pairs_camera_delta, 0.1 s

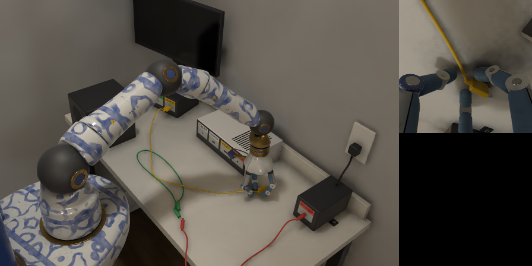R 183 184 1387, 1 85 52, 82 -31 48, 28, tips 0 -22 146, 19 11 146, -19 11 146. Base. Camera 1000, 4 -79 -61

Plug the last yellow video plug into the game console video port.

position x=-1 y=+5 z=+4 rotation rx=+0.1 ry=+0.1 rz=-0.2 grip=+1 index index_x=+1 index_y=+1 index_z=+0 middle middle_x=+0 middle_y=+0 middle_z=+0 | base forward=+0 left=+0 turn_left=+0.0
